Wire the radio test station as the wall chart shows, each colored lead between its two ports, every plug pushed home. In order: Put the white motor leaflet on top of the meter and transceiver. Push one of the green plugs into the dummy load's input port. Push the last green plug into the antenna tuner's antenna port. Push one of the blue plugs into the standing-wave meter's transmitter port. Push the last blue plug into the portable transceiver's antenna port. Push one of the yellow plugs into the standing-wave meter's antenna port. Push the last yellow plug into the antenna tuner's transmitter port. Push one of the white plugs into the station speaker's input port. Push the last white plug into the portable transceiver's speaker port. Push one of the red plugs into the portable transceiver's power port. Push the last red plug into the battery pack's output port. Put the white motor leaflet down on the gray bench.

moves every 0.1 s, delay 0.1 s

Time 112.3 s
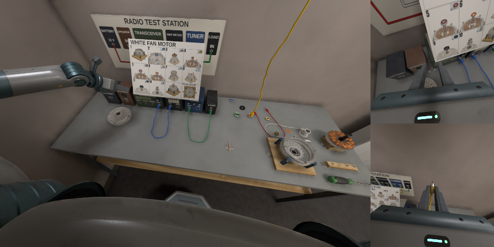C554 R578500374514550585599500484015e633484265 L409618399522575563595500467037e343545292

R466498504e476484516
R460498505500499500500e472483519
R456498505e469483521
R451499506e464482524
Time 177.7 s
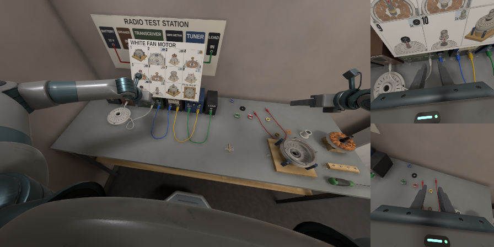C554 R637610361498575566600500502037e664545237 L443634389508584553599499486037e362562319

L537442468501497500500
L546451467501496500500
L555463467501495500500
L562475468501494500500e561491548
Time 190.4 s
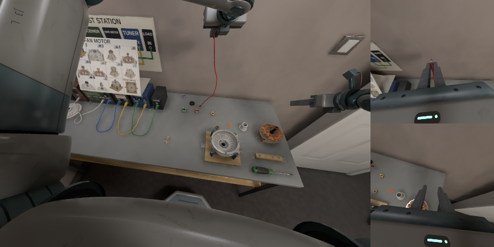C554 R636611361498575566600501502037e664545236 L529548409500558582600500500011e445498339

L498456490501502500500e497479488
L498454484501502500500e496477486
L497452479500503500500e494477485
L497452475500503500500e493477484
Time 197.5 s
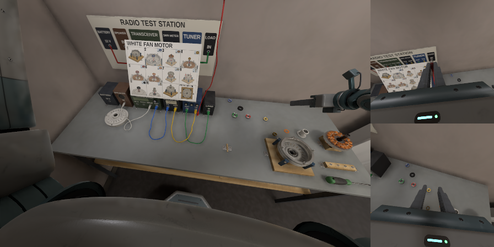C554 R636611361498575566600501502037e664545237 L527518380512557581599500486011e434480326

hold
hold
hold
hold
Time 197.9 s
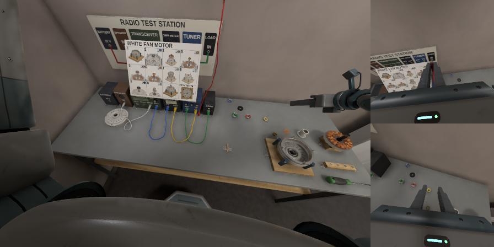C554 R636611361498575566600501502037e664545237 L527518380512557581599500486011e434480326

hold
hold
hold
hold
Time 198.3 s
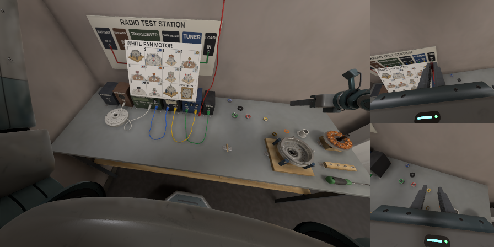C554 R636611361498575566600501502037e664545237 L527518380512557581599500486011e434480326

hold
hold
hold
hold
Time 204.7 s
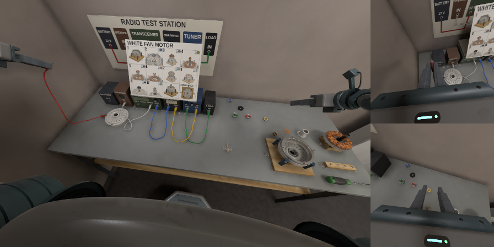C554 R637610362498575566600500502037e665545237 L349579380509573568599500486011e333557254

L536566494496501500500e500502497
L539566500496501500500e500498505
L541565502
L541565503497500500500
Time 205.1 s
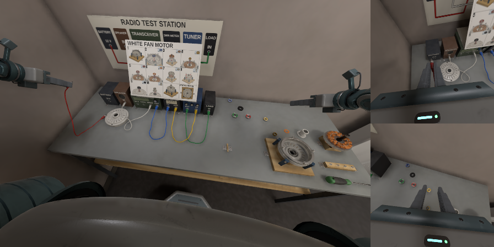C554 R637611362498575566600500502037e664545237 L359600379509576564599500486011e333558254

L542564503497500500500
L542563504
L542561505497501500500
L544558507
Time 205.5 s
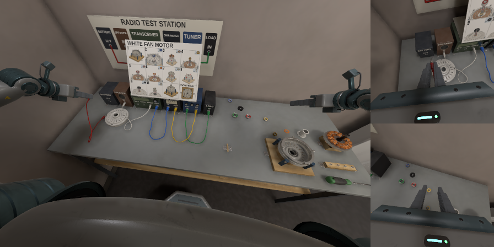C554 R637611362498575566600500502037e664545237 L371620380508578562599500486011e333554262

L546554509498501500500
L548548511
L549543513499500500500
L550539515e522503559
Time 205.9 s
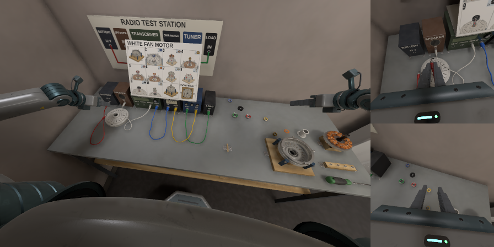C554 R637611362498575566600500502037e664545237 L385637383509580560599500486011e337552278

L551535516
L551533518
L550530518
L544527515
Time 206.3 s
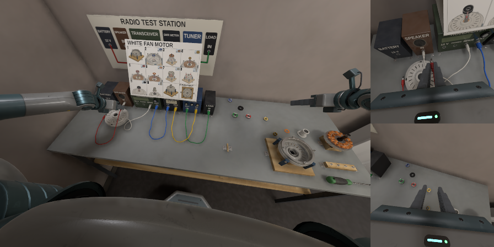C554 R637610362498575566600500502037e664545237 L400647389508580559599500486011e345554296

L537521512
L524514508
hold
hold
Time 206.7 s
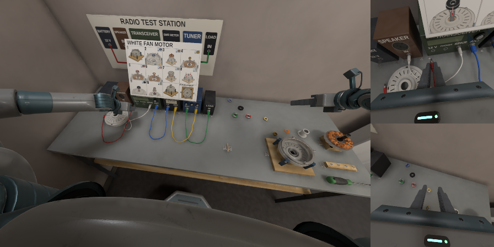C554 R637610361498575566600500502037e664545236 L411654393508580559599500486011e350557305

hold
L500499499
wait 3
L500499499
hold
hold
L502499508
L504499515
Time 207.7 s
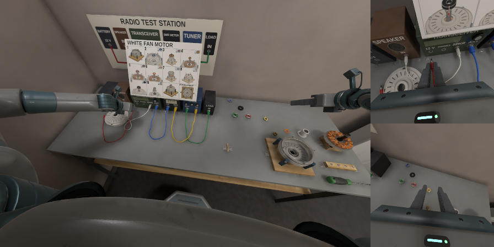C554 R637610361498575566600500502037e664545237 L412654393509580559599500486011e351557305

L504499518
L503499516
L502498513
L501498510
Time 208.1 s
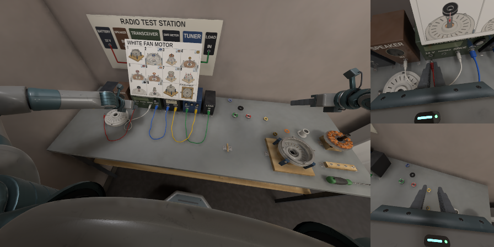C554 R637610361498575566600500502037e664545237 L413654398509580559599500486011e353557309

L501498509
L501499508e507498509
L501499506
L501499505501500500500
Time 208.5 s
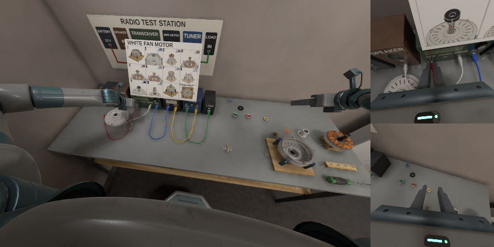C554 R637610361498575566600500502037e664544237 L414654401509580559599500486011e354557311

hold
hold
hold
L501499506
L501499509
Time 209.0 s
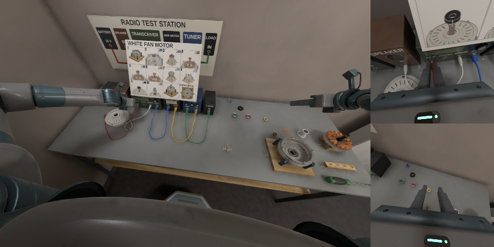C554 R637611362498575566600500502037e664545237 L414655401508580559599500486011e355557312

L502499512
L502499514
L502499513
hold
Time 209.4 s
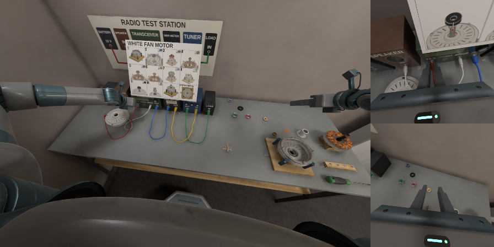C554 R637611362498575566600500502037e664545238 L414655403508581558599500486011e356557313

L501499507
L500499504
L500499501
L500499498
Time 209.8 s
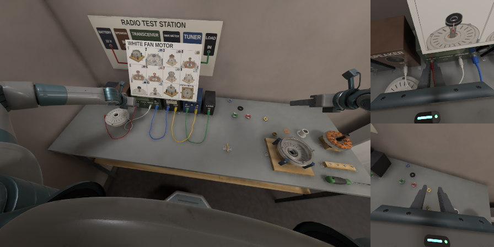C554 R637611362498575566600500502037e664545238 L414655403508581558599500486011e356557313

L500499497
L500499496
hold
hold
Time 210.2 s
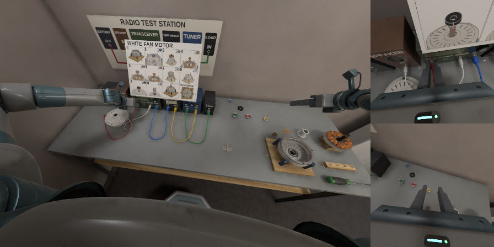C554 R637611361498575566600500502037e664545237 L414655402508580560599500486011e355558311

hold
L500498499500500500500
hold
hold
hold
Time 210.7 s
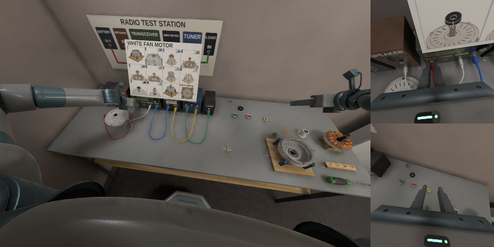C554 R637611361498575566600500502037e664545236 L414655402508580560599500486011e355558311

L499498498500500500526
hold
hold
hold
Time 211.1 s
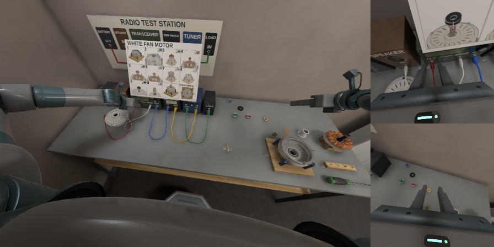C554 R637611361498575566600500502037e664545237 L413655402508580560599500486037e354558311

L500499499
L499492493
L498482485
L495468478
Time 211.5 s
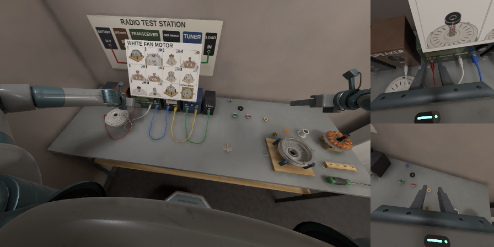C554 R637611361498575566600500502037e664545236 L413653400508580560599500486037e353557309

L492458473
L486448470499499500500
L479442468e474480459
L470440468498498500500
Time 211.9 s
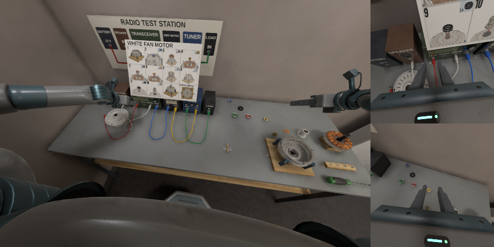C554 R637611361498575566600500502037e664545237 L410639392508580560599500487037e346552299

L461442468497497500500
L449453469496496500500
L439465471495495500500
L430481473495495500500
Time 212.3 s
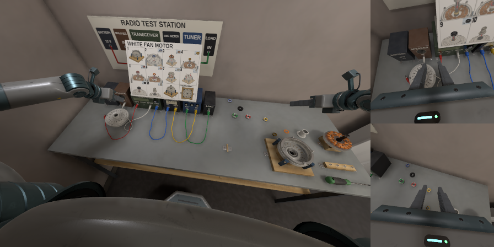C554 R637611361498575566600500502037e664545237 L396624383505582557600500490037e338550281

L426494476495495500500
L427512478495495500500
L432528480495495500500e494511466
L443544482496495501500e497510477
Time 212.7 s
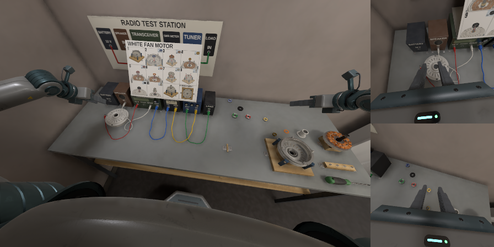C554 R637611362498575566600500502037e664545237 L374625377503585553600499496037e334553266

L455556484497496501500e498508488
L467557486498497501500e500505497
L476552488
L485536491499499500500
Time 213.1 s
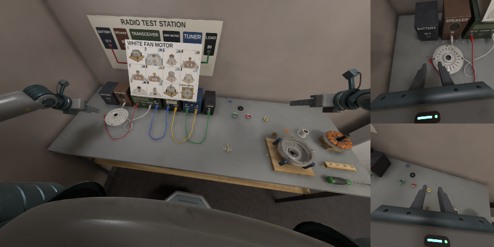C554 R637611362498575566600500502037e665545237 L362641373501586551600500499037e334554263

hold
hold
hold
L499500499
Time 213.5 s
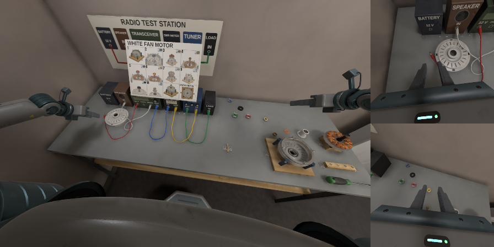C554 R637611362498575566600500502037e664545237 L360647371501587550600500500037e334554264

hold
L500499499500499500493
L503499497499496500500
L506500493498493500500
L511502488495488500500
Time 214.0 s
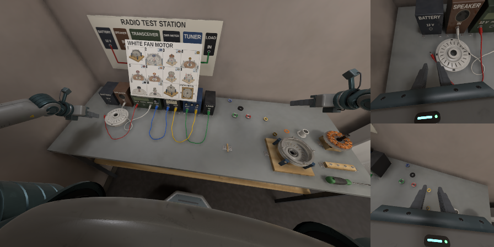C554 R637611362498575566600500502037e665545237 L360647371500587550600500502030e334554264

L516503483494483500500
L519503480492479499500
L521504478492476499500
L522504477492475498500
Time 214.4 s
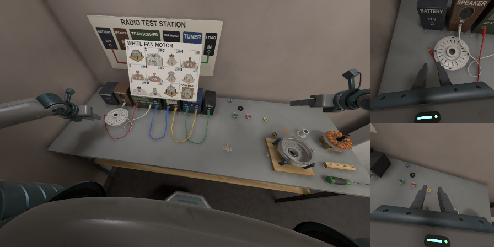C554 R637611362498575566600500502037e664545237 L365648366492590543598500519030e335554268

L523504476492475498500
L523504476492475497500
L523505476492476496500
L522511478492478496500
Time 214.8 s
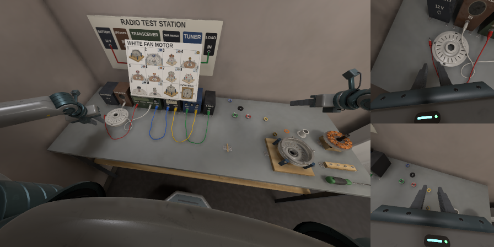C554 R637611362498575566600500502037e664545237 L372649359484593532590500544030e336553275

L518518481493481496500
L513526487495487497500
L508532492
L503532496
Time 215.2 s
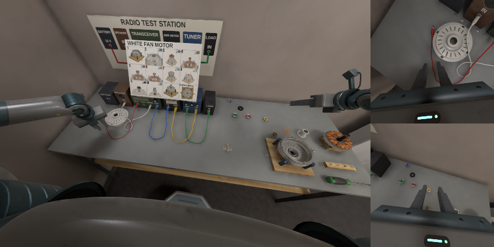C554 R637611362498575566600500502037e664545237 L377655354483596522580500560030e338554282

L501529498500499500500
L500520499
hold
hold
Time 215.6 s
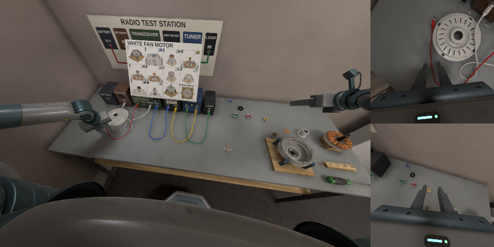C554 R637611362498575566600500502037e664545237 L377664354483596521579500562030e340555285

hold
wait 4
L501499500
hold
hold
